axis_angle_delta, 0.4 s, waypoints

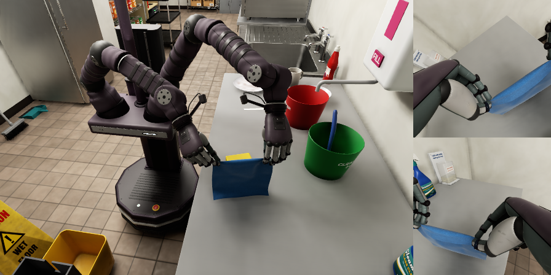R 527 496 160, -8 60 -80, 99 16 2, 0, tips 16 33 141, 15 48 142, 7 36 71, -9 34 62, -22 34 56. L 500 652 166, 0 0 -100, -99 -16 0, 0, tips 15 -35 140, 21 -48 142, 4 -45 141, -13 -43 136, -27 -45 121. Camera 1064 563 706, -76 -14 -64, -16 99 -2

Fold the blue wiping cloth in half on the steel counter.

right position: 5.3 0.9 -1.6; rotation: 0.80 -0.57 -0.18 7.4; gripper: 0.0; thumb: 0.0 1.1 -0.3; index: 0.2 -1.0 -0.4; middle: 0.0 0.0 0.0; ring: 0.0 -0.1 0.0; little: 0.0 0.0 0.0
left position: 5.5 0.9 -0.9; rotation: -0.47 0.86 -0.22 0.3; thumb: 0.1 -1.5 -0.5; index: -0.1 1.0 -0.4; middle: 0.0 0.4 -0.2; ring: 0.0 0.0 0.0
